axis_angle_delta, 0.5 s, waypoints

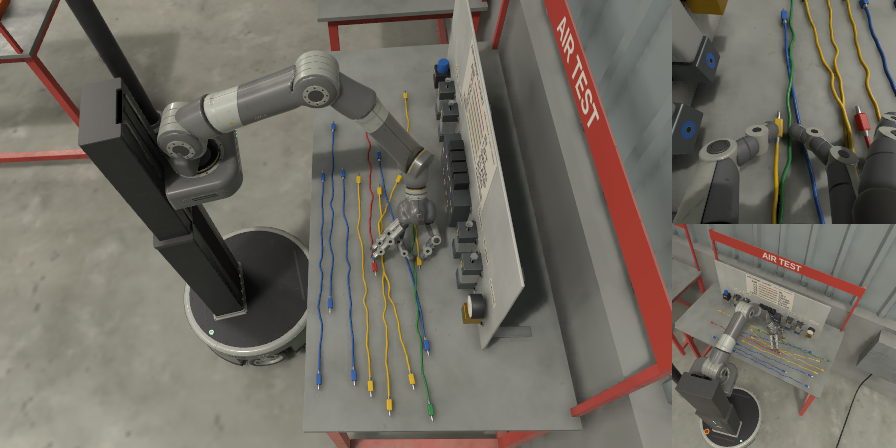R 604 -314 31, -14 -64 -76, -98 22 0, 13, tips 0 -20 175, 30 123 159, 0 16 177, -30 124 158. Base. Camera 342 -923 1368, 3 50 -87, 97 -21 -8

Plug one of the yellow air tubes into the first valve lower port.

position: -0.4 0.1 -1.0; rotation: -0.50 0.86 -0.03 0.1; gripper: 1.6; thumb: 0.0 -0.1 0.0; index: 0.0 0.2 -0.2; middle: 0.0 0.2 0.0; ring: 0.0 0.0 0.0
base: 0.0 0.0 0.0
